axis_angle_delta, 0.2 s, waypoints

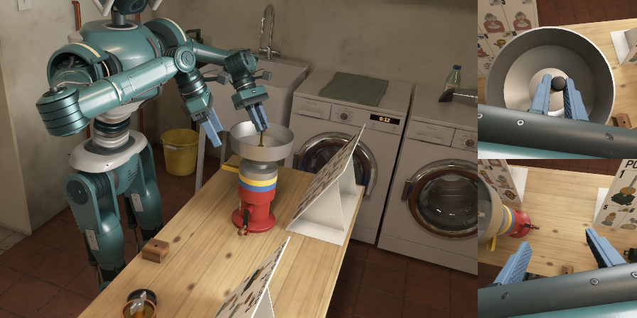R 427 -180 422, 44 17 -88, 36 -93 0, 80. L 463 95 348, 56 -23 -79, -38 -92 0, 19. Base. Camera 840 -1184 914, -29 84 -46, 93 36 7

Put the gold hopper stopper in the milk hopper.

right position: 0.0 0.0 0.0
left position: 0.0 0.0 -1.5; rotation: 0.57 -0.78 -0.26 0.1; gripper: 1.3
base: 0.0 0.0 0.0
